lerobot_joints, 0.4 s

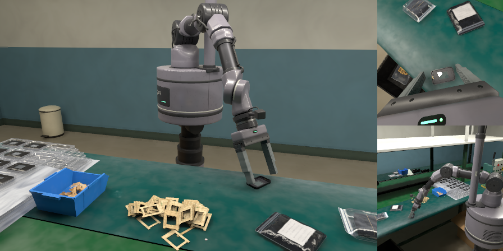R joints -77 77 66 37 16 -61, 142 671 31, -5 47 -88, 99 11 0, 92. Torso joints 201. Camera 682 1171 407, -48 -83 -30, -87 50 0
{"j1.pos": -77.2, "j2.pos": 77.3, "j3.pos": 65.5, "j4.pos": 36.7, "j5.pos": 15.7, "j6.pos": -60.7, "grip.pos": 84, "t1.pos": 200.5}

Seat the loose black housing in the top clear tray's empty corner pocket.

{"j1.pos": -77.0, "j2.pos": 78.8, "j3.pos": 64.5, "j4.pos": 37.7, "j5.pos": 15.4, "j6.pos": -61.7, "grip.pos": 84, "t1.pos": 200.5}
